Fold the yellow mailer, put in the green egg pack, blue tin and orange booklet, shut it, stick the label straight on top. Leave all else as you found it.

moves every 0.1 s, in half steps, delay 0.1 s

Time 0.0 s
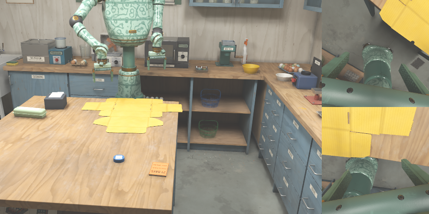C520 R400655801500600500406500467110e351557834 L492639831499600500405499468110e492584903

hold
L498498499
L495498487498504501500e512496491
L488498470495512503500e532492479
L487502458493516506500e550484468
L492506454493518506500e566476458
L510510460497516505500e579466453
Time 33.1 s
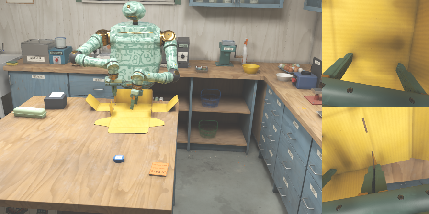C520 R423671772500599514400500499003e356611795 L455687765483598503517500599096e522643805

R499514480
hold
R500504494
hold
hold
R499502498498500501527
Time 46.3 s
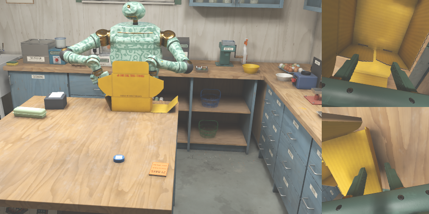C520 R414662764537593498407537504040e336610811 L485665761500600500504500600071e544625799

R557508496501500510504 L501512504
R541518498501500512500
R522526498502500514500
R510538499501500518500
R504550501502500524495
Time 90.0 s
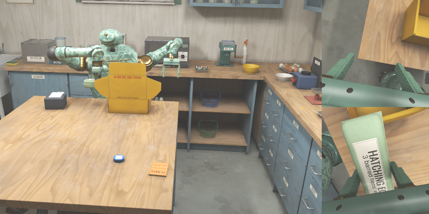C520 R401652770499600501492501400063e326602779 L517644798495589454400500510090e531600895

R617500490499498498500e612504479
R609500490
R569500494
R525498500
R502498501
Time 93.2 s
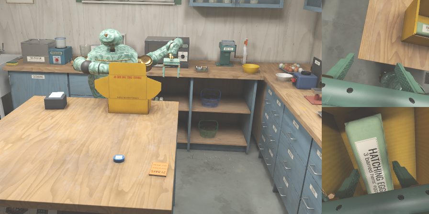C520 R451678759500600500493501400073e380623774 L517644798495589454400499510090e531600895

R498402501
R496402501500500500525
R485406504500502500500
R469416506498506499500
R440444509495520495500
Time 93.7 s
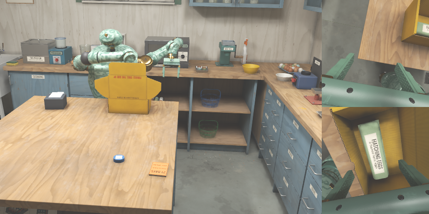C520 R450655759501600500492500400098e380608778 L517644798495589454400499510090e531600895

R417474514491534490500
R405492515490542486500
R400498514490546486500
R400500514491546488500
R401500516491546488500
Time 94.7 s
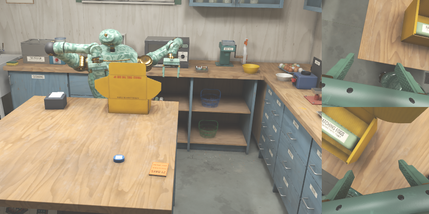C520 R399646765515595473424494435098e321595785 L517644798495589454401499510090e531600895

R398500514488546487500
R396500515491546488500
R404500513491544488500
R440500509494528493500
R478500504
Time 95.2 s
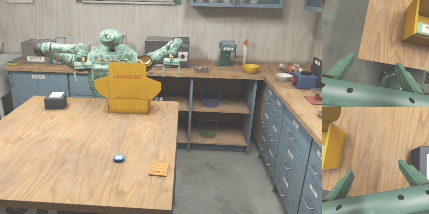C520 R373646769513590458404501471098e295599802 L517644798495589454401499510090e531600895

hold
hold
R499500502500500500500
R499492502e499492504 L501492502498500499500e497490505
R501480502e500484506 L501480502e494472508
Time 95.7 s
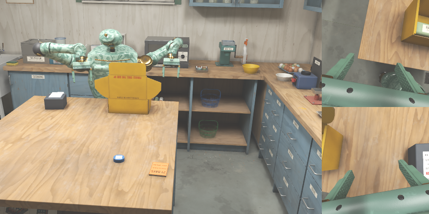C520 R372646769513590458404500472098e293600804 L517644798495589454401499510090e531600895

R501468504498500501500e502474506 L499468504e493454506
R499460502e502466508 L499458504e495446505
R499450502e501460510 L501450502e497444503
R501450502e501462510 L501450502e499448502
R500456500e502464508 L501456502e501454502
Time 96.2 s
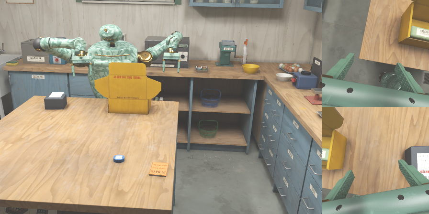C520 R372635769512589457404500472098e294592806 L517634799495588453400500510090e530589896

R500464500e500466508 L500462500e504458501
R498462501e500464508 L500462500e504458501
R498462501e500464508 L498462501e504456501
R500460500e502462508 L498460501e502456501
R501462502e502464508 L500462500e502458501
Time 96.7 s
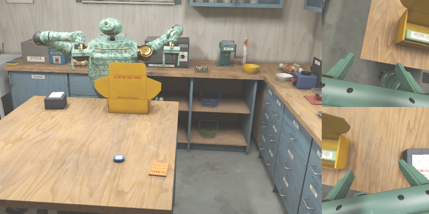C520 R372626769512590457404500472098e294582809 L517624799495588453401500510090e530576896

R500462500e502466506 L500464500e504460501
R500462500e502464506 L500462500e504458501
R500462500e502464506 L500462500e504458501
R500462500e502464506 L500462500e504458501
R500460500e502462506 L500460500e502456499
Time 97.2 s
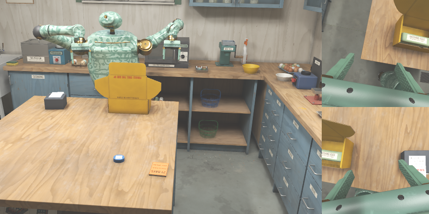C520 R372615769512590457404500472098e295572810 L517613799495588453401500510090e531565896

R500460500e502462506 L500458500e502456499
R500460500e502462506 L500460500e502456499
R500462500e502464506 L500462500e504456499
R500466500e501464504 L500464500e503458497
R500472500e501468502 L499472498e505460497
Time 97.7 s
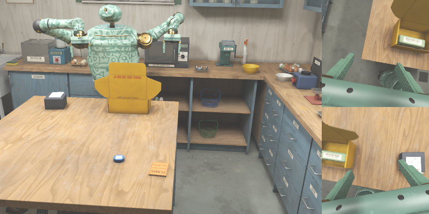C520 R372604769512590457404500472098e295562812 L517602799495588453401500510090e532553896

R499484498502500499500 L499484498e503474497
Le499490498
hold
hold
L501496502500500500500
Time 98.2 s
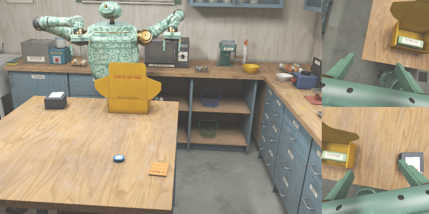C520 R372602768512590458404500472098e295558812 L517600798495588453401500510090e532547895

L501498502
hold
B500503499
B499508497
B498512494
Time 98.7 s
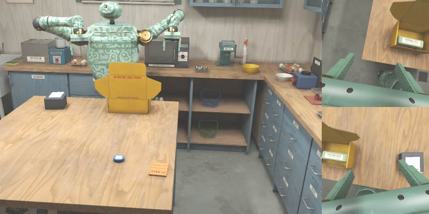C520 R372602769513590458404501472098e296558812 L517599798495588453401500510090e533547895

B497516492
B497521491
B497525490
B496528488
B495532486
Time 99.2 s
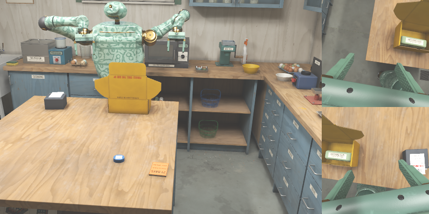C520 R378601772511590458403501475098e303558818 L524599797494588454401500513090e543547894

B495535484
B495538483
B494541482
B494544481
B494546480
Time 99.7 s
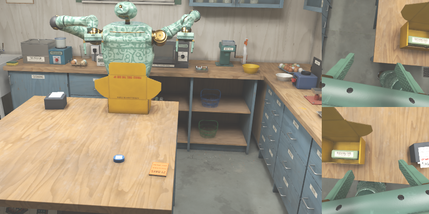C520 R393601779508590457402500482098e319558829 L540599794491588454402500520090e562547890

B494548479
B494549478
B493550478
B493551478
B493551478
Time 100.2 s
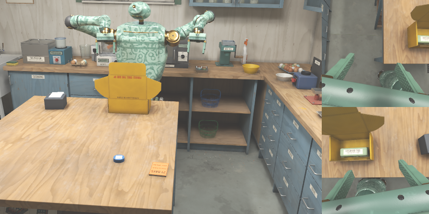C520 R411601786505590457401500490098e341558841 L559599789487588455404500528090e588547883

B494551478
B494550478
B494549478
B493548479
B493547480
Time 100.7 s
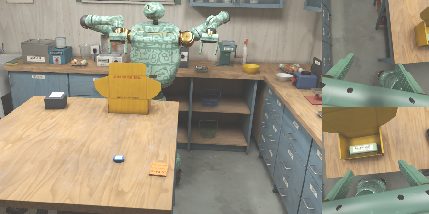C520 R430601792501590456400500498098e365558852 L578599783483588456406500535090e615547874

B494544480
B495542481
B495539483
B495536485
B495533486
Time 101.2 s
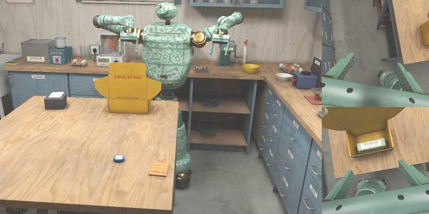C520 R446601795498590456400500505098e386558861 L593599776480588458409500542090e637547864

B496529487
B496525489
B497521491
B498517492
B498513494
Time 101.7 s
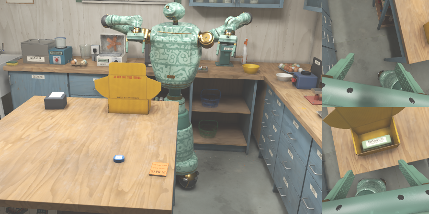C520 R456601797496590456400500509098e400558865 L602599771479588458411500546090e651547857

B498509496
hold
B500502498
B500504495
B500509490
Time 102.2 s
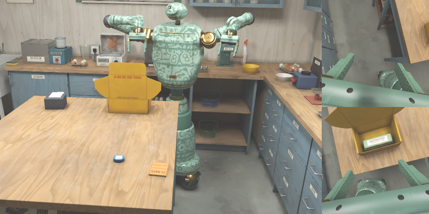C520 R458601798496590456401500511098e404558867 L604599770478588459412500547090e655547854

B499513485
B499517480
B499520476
B499524471
B499528467
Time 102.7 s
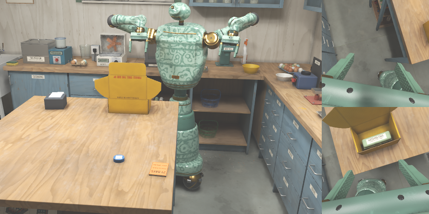C520 R461601801493590457402500518098e410558873 L604599763475588460415500553090e660547845

B499531462
B499534459
B499537455
B500540452
B500543448
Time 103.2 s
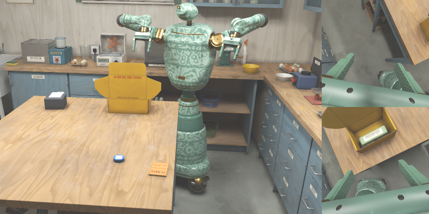C520 R466601808486590458405500532098e426558886 L601599749469588465424500565090e669547822

B499546445
B499548443
B499549441
B500550439
B500552438
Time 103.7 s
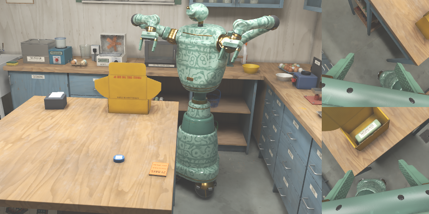C520 R475601816478590462414500552098e452558900 L595599729463588472440500580090e676547787

B500553437
B499554436
B499554435
B500554435
B500554436
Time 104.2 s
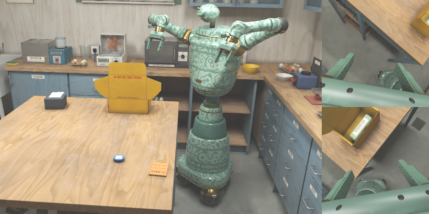C520 R487601822469590469429500571098e484558910 L582599709457588482461500592090e675547747

B500553436
B500552437
B500551439
B499549441
B499547443
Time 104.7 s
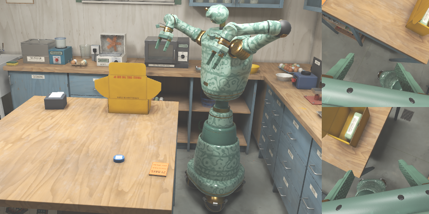C520 R498601825463590476446500584098e518558911 L567599695454588491481500598090e665547707

B499546445
B499544448
B499541451
B500537455
B500534459
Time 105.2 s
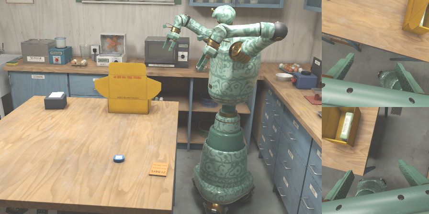C520 R510601826459590485466500594098e546558906 L549599683453588502503500600090e649547677

B499532462
B499528466
B499524470
B499521475
B499517480
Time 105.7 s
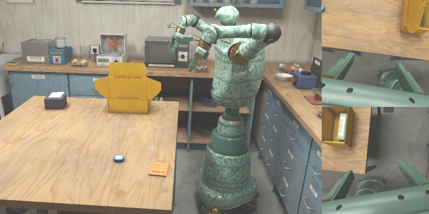C520 R517601825457590490477500597098e564558900 L538599679454588507515500599090e634547658

B499513485
B499509489
B500505494
hold
hold
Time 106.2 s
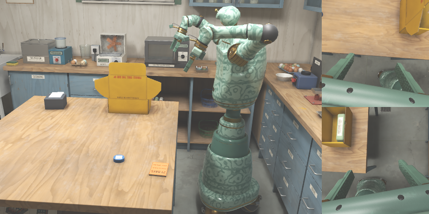C520 R519601825457590492483500598098e571558896 L533599677454588510521500598090e628547652

hold
hold
hold
hold
hold
B500501500
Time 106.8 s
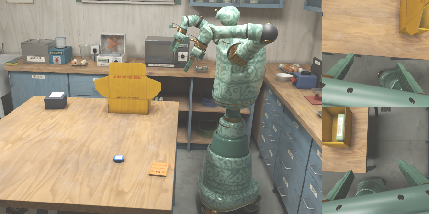C520 R519601825457590492483500598098e571558896 L533599677454588510521500598090e628547652

B501503500
B501507501
B502512501
B503517502
B504521502
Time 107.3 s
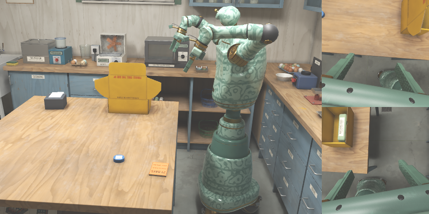C520 R519601821457590492482501598098e570558893 L533599674454588509520500598090e628547649

B504524502
B505528502
B506532503
B507536504
B507539504
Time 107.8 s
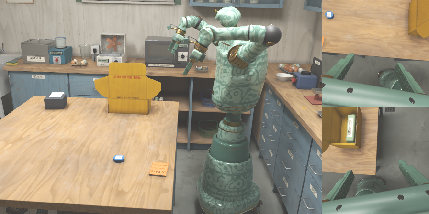C520 R515601805457590491481501598098e566558879 L531599658454588509519500598090e626547635

B507543504
B508546504
B509548505
B509551505
B510554505
